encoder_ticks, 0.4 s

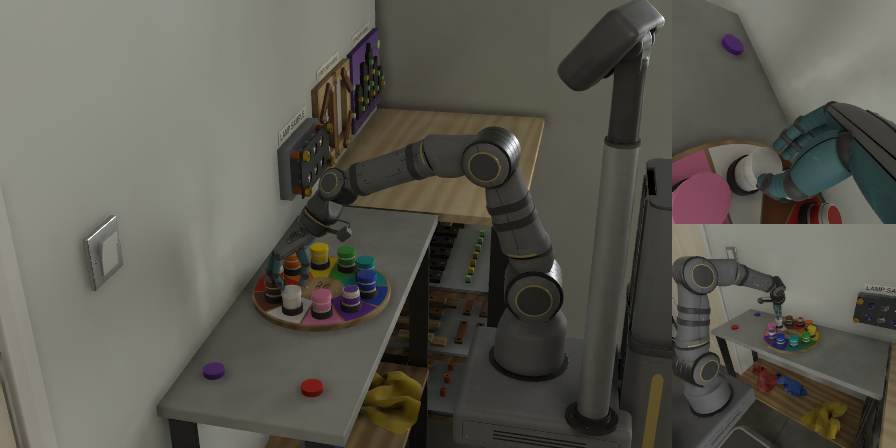R joints -5 12 -14 104 39 40 -62, 526 12 78, 1 0 -100, 88 48 1, 27, tips 13 19 105, 18 59 106, 3 59 105. Torso joints 447. Base. Camera -4 1459 952, 26 -86 -44, -96 -27 -4
1991,2186,1888,3227,2497,2499,1342,27,13,19,105,18,59,106,3,59,105,447,0,0,2048

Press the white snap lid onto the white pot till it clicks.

1992,2191,1890,3230,2502,2494,1338,14,13,28,104,18,50,105,3,53,105,447,0,0,2048
